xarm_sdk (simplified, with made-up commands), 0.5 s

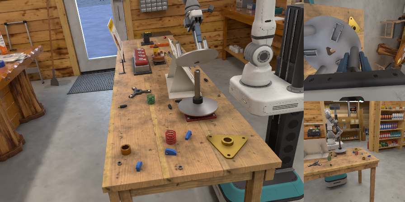R 412 121 375, -1 60 -80, -3 80 60, 26. Base. Camera 710 1168 638, -6 -89 -45, -99 11 -9
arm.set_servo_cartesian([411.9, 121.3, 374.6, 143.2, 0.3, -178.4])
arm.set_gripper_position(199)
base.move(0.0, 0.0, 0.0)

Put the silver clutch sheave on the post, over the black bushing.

arm.set_servo_cartesian([412.0, 119.2, 361.5, 144.3, 0.4, -178.4])
arm.set_gripper_position(4)
base.move(-0.1, 0.0, 0.0)
